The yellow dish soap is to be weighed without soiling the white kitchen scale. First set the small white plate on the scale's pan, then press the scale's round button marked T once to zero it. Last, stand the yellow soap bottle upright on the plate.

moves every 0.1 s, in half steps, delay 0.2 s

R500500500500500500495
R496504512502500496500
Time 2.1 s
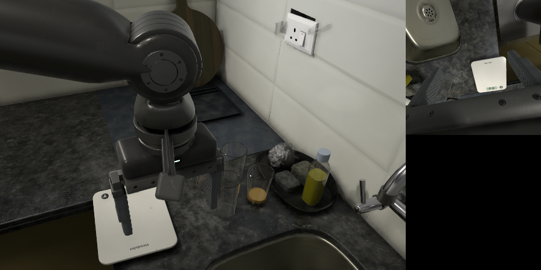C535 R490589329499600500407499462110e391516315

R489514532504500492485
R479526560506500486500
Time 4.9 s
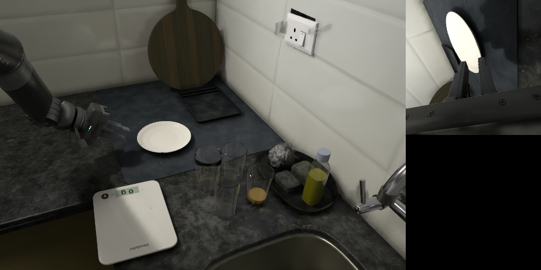C535 R447644454578554531450584479018e411537367

hold
hold
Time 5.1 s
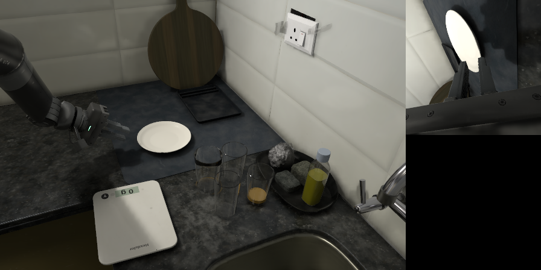C535 R447644454578554531450584479018e411538368

R510516504
R520532510
R528542514
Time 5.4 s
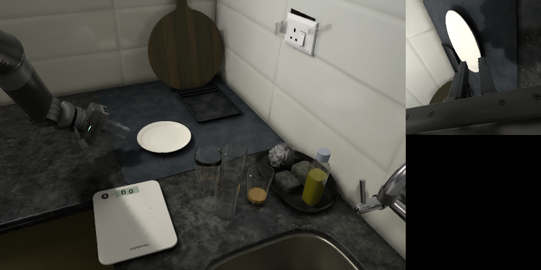C535 R447644454578554532450584479018e411538368

R528536514
R530524515
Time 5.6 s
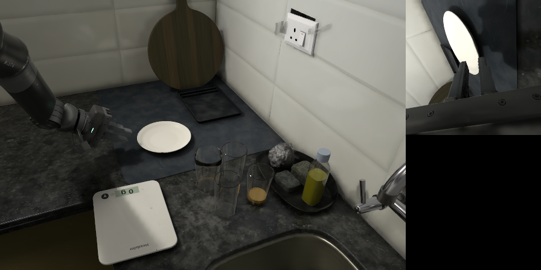C535 R448646455578554532450584479018e412540370

R530512513
R530504513
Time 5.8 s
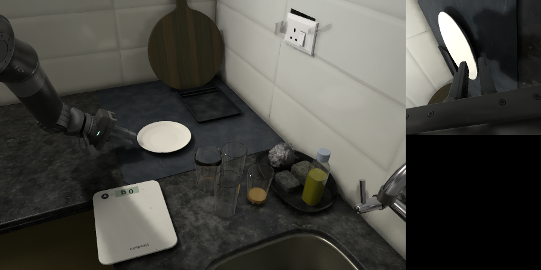C535 R451650456578554532450584479018e414543372

R528504510
R516502508
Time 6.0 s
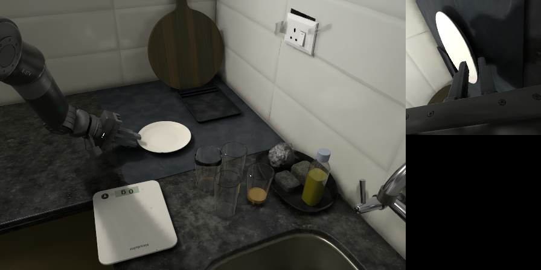C535 R455653458578554532450584479018e416544373

hold
hold
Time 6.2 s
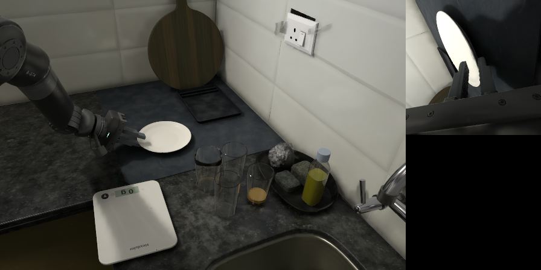C535 R458653459578554531450584479019e417545374

R500498500500500500481
hold
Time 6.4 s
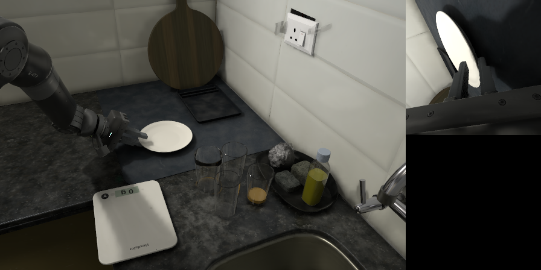C535 R459653460578554532450584479019e417545374

hold
hold
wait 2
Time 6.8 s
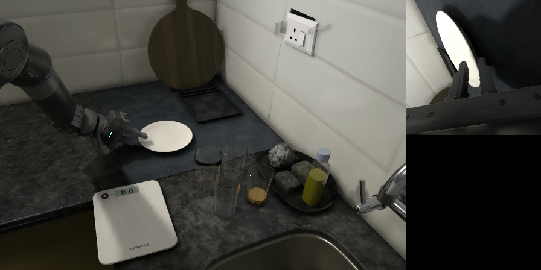C535 R459653460578554532450584479019e417545374

hold
hold
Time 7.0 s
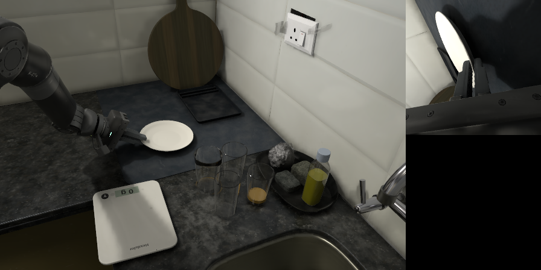C535 R459653460578554532450584479005e417545374

R500496500
R500484500
R500470498
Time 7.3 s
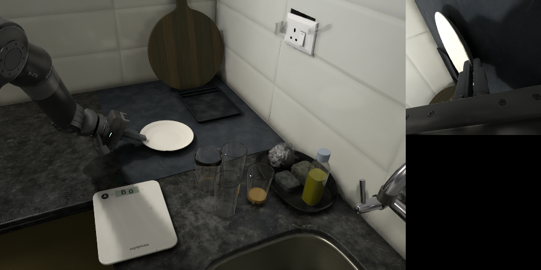C535 R459653460578555531449584479004e417545374

R496454498e492476474
R492446496
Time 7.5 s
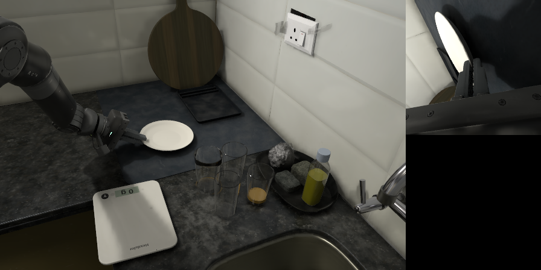C535 R459653460577555531449583479004e417545373

R488444496
R484456496
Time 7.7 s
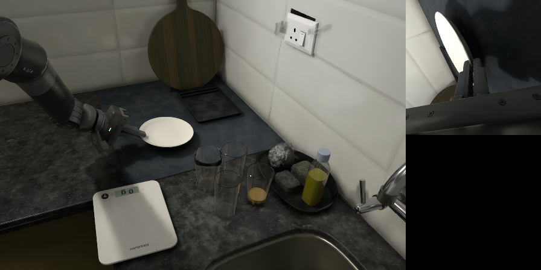C535 R458648459577555531449583479004e416543371

R490474496
hold
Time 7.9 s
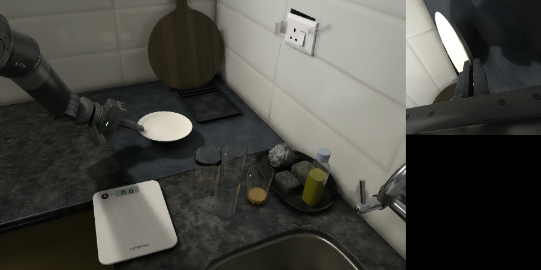C535 R457643459577555531449583479004e414539368

hold
R500498500502500498500
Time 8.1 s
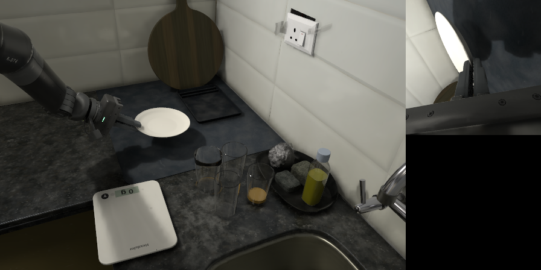C535 R456640459577555531449583479004e413538366

hold
hold
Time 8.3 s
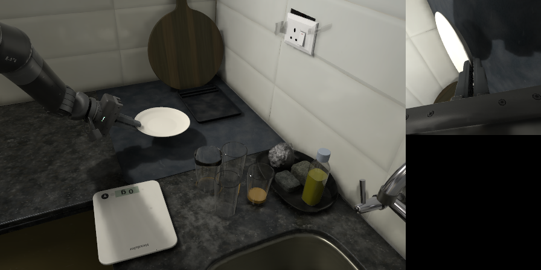C535 R456640458577555531449583479004e413538366

R482496494500504498500
R460492483500508498500
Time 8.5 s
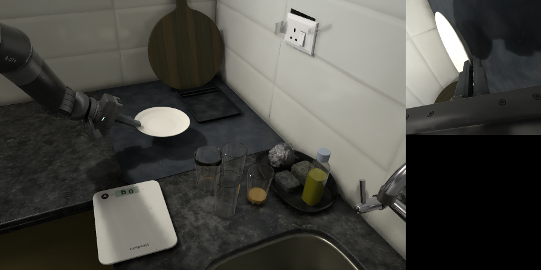C535 R456639459577555532449584480004e413538366

R432488473500512498500
R417486463500516498500e466486499
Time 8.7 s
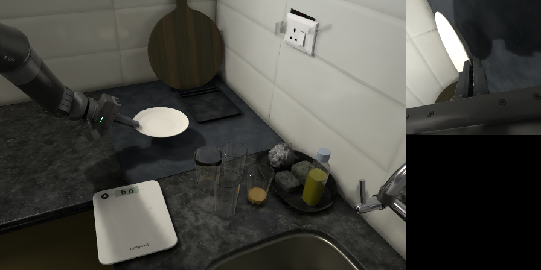C535 R454639458578555530449584480004e412537366

R399482450500520498500e460484497
R397484434500526500500
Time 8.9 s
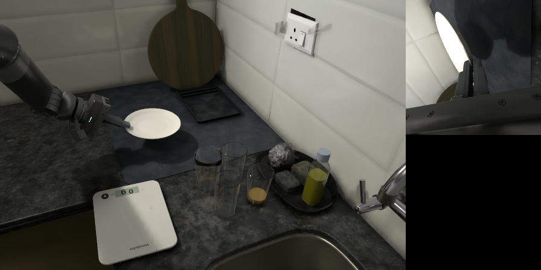C535 R446638455580554526448584483004e409536366

R411488412500532500500
R440496389500536498500
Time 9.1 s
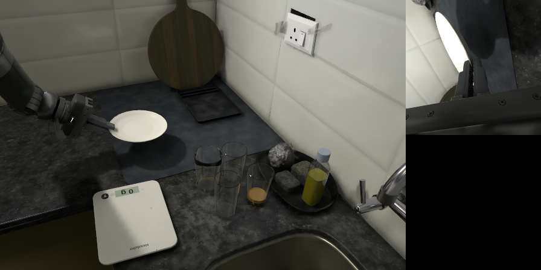C535 R436636449581554520447584487004e405535366

R480504374500534498500e481478470
R516512370500532498500e497478462
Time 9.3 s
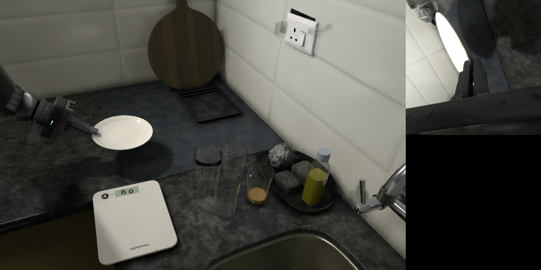C535 R427636440583555510446584493004e400532365

R546516373500532500500
R560518377500530498500
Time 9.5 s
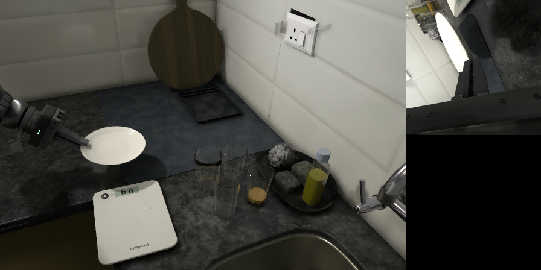C535 R426636427584554501446584500004e398530362

R566520381500528498500
R564520385500526498500e515488466
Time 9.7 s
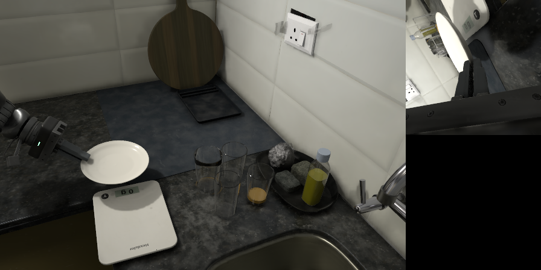C535 R431638414583555492446584506004e398528358

R556518397498524500500
R545516415498520500500
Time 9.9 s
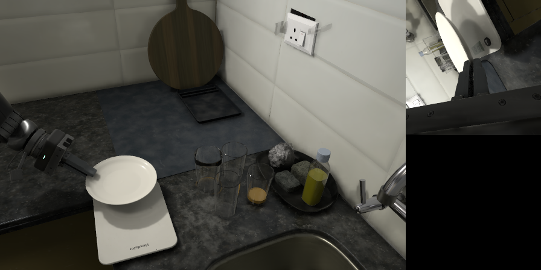C535 R437640402582554484447584511004e398526354

R527526446500512498500
R512534474500506498500
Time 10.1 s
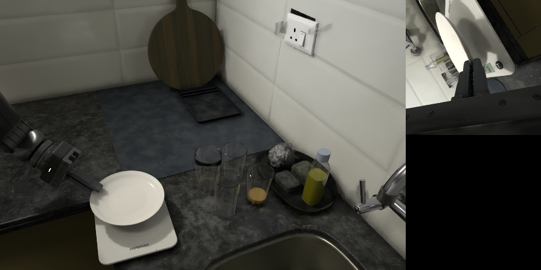C535 R443642392581555477447584515004e400525351

R504534492
R502524498
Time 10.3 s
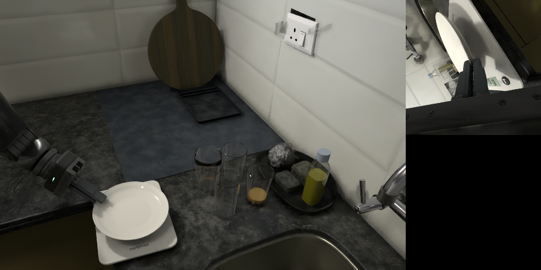C535 R445645387580555475448584517004e401525350

R500512500
hold
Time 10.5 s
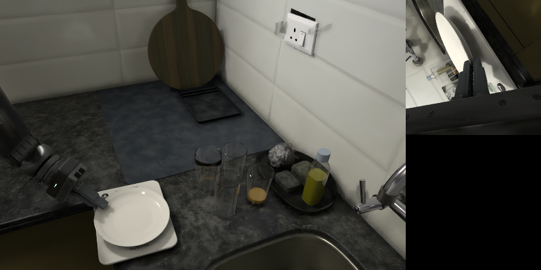C535 R446649387580555474448584517004e403527353

hold
R500500500500500502511
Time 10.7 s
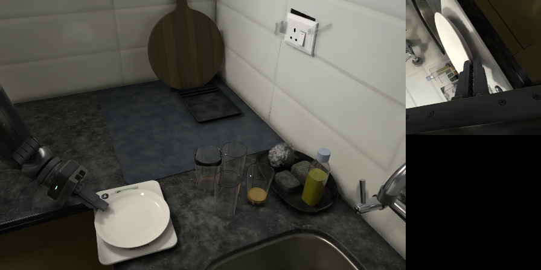C535 R446650387580554474449584517004e404528355

hold
R500500500
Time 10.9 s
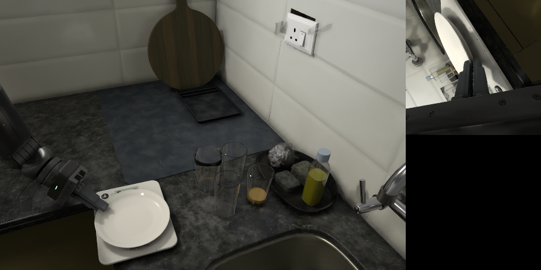C535 R446650387580554474448584517004e404528355

hold
hold
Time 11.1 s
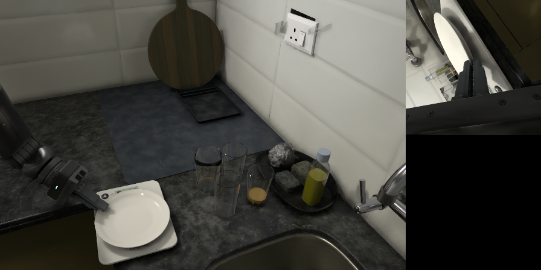C535 R446650387579555474448584517004e404528355

hold
R498500500
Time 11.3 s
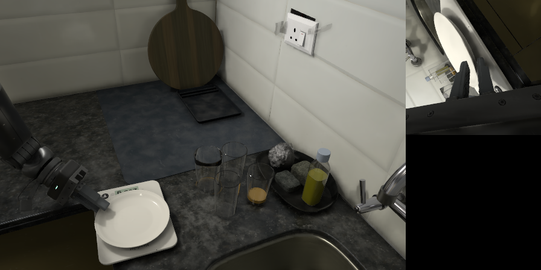C535 R446650387579555474448584517015e404528355

R486498504
R474496510
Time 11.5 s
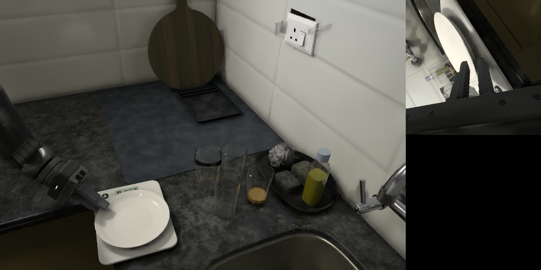C535 R446650387580555474448584517015e404528355

R470494517502500504500
R474494522504500510485
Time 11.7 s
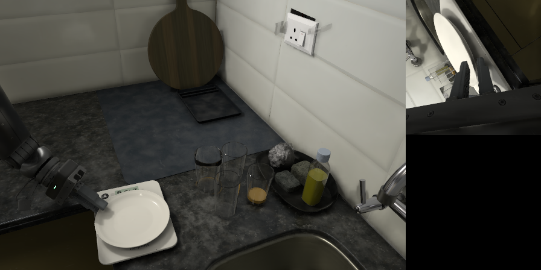C535 R444650387580555474448584517015e404528355

R488492528506500520500
R501492532507500530500e503482456
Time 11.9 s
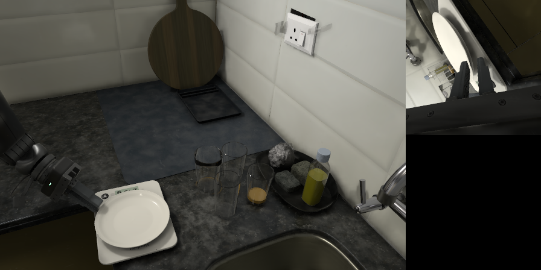C535 R441649389578556475446583518015e403528355

R509492536509500534500
R509492536511500534500
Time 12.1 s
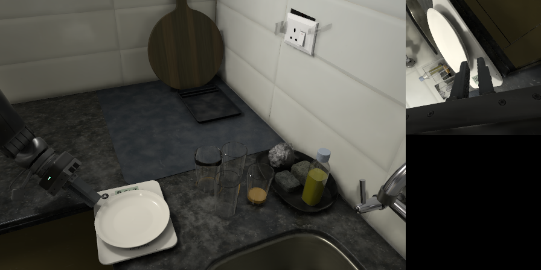C535 R440648392574563476440578519011e402527353

R507498534510498528500
R508506526510498522500
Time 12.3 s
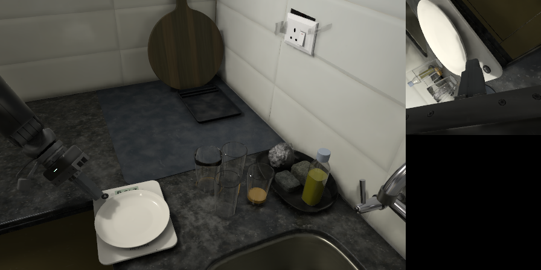C535 R441648396565573478431569522000e402525348

R506520514506500514500
R506526504
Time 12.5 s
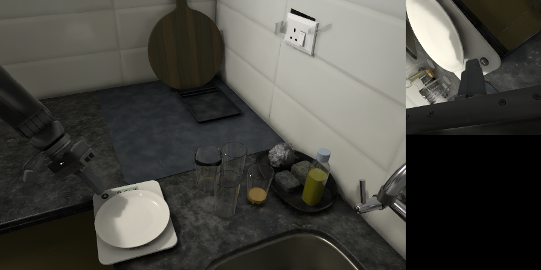C535 R442648399558579481425561524000e403524345

R502526500
R500520498
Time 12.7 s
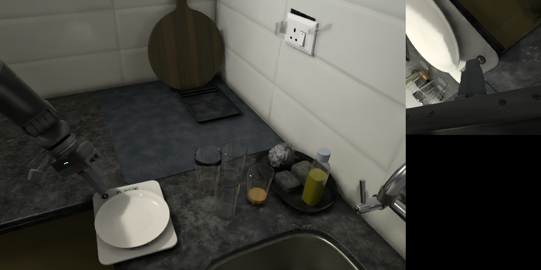C535 R442650400554582482422557526000e404524345

hold
hold
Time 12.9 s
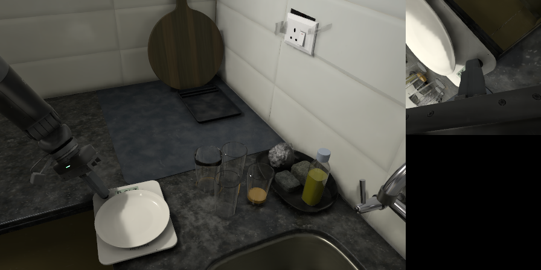C535 R443652400555582482422557526000e406525347

R500486498
R504460498498496500510
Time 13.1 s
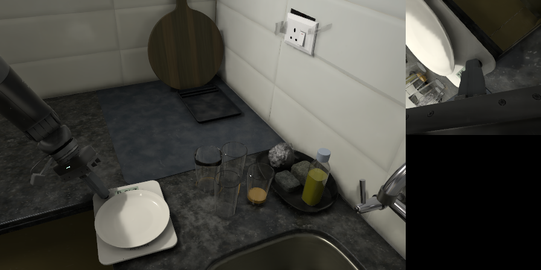C535 R443653400555582482422558526000e406526347

R522430498490484500509
R540412501482472498518
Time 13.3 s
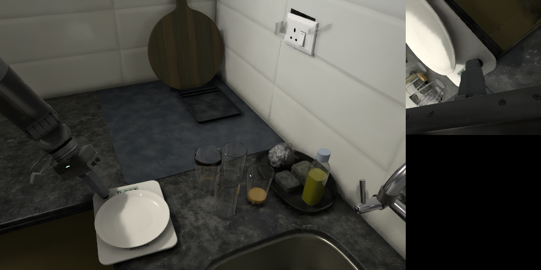C535 R443651400555582482422557525000e405525347

R556404501476464496500e469478447
R562404501474458496528e471482450
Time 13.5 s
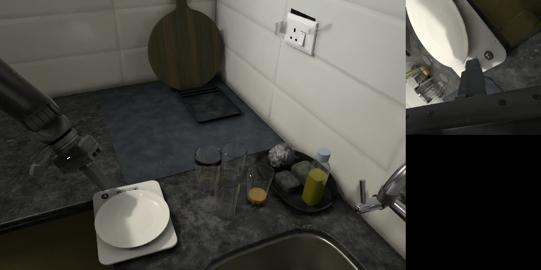C535 R445643400556581483421558517000e402523342

R570410499472456496500
R574418501472456496523
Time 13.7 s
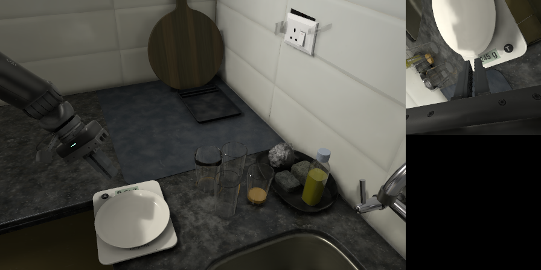C535 R451633400559579484420560501008e398520337

R584432501472456496500
R592446502472456496510
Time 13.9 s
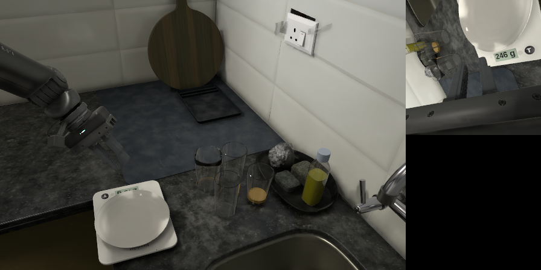C535 R459624400562577486422560483025e396519332

R600462502472454496500
R608474502474454496504
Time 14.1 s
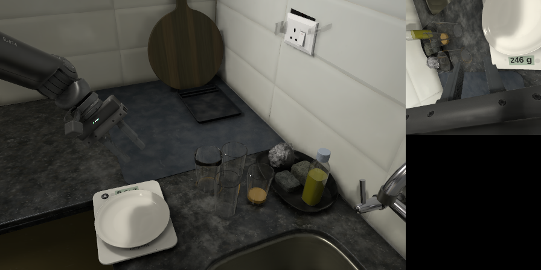C535 R467617400565575488426558465039e394518330

R616486500474456496500
R622496500474456496505e560516503
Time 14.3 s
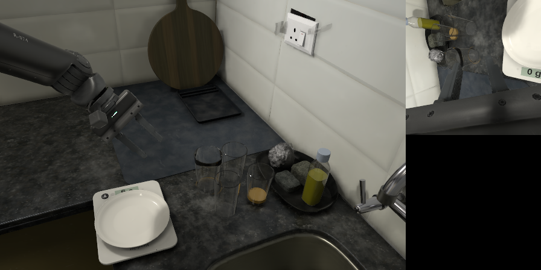C535 R478614400567573491434555448044e396518329

R622500502472456496500e568520501
R624500502472454496504
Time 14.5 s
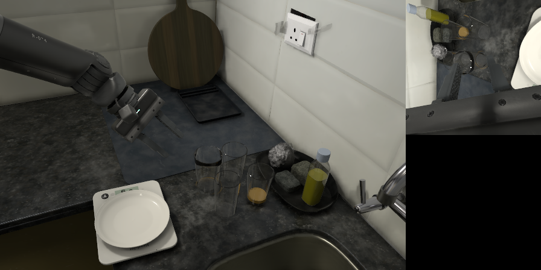C535 R490613400569572495443550434048e399519329

R622500504474454496500
R624502502474454496505
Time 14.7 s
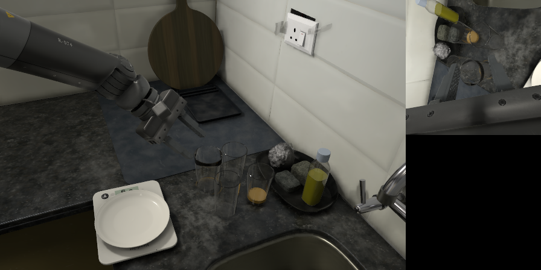C535 R503613400570571499455543422053e407521329

R622500502474456496500
R622500502474456496504e584540487
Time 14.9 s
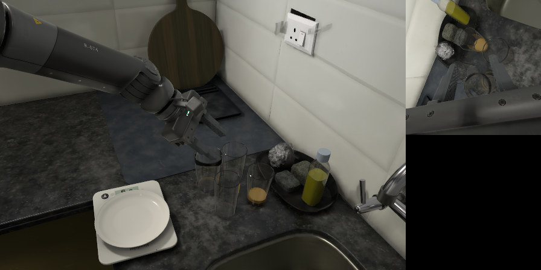C535 R515613400571571504469535412057e413524330

R622500502474456496500e590548480
R622502502474456496504e594556478
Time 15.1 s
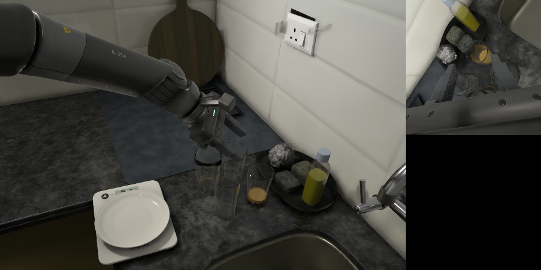C535 R528613399571571508484526405062e421527329

R618500502476456496500
R608500502478460496500
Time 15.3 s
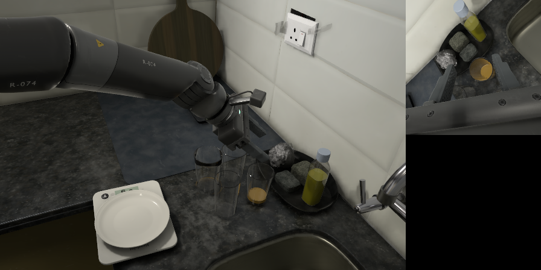C535 R540613399570571512499517401066e430532327

R586500499482468496500
R560500503486476496500
